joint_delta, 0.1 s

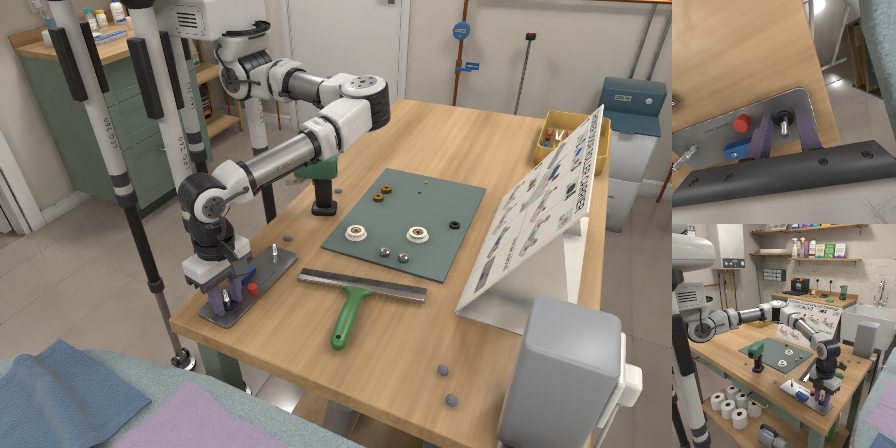R joints 8 93 97 106 89 82 75, 478 -429 22, 0 -1 -100, -15 -99 1, 32. Torso joints 662. Base. Camera 964 -861 628, -41 70 -58, 88 48 -3

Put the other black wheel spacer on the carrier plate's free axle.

R498511487502486510501500 B500500500
